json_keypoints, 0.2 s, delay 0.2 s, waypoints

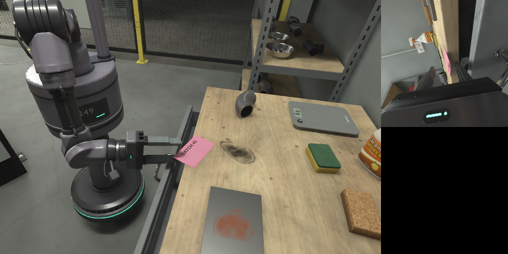R 574 148 920, 38 91 -15, -6 -14 -99, 57. Camera 1000 -101 1410, -64 45 -63, 56 83 3
{"arm": {"points": [528.4, 38.7, 937.7, 576.4, 153.5, 958.0, 572.0, 143.0, 881.8]}}

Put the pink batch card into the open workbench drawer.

{"arm": {"points": [532.7, 53.5, 936.3, 581.4, 167.8, 957.5, 577.2, 157.8, 881.2]}}
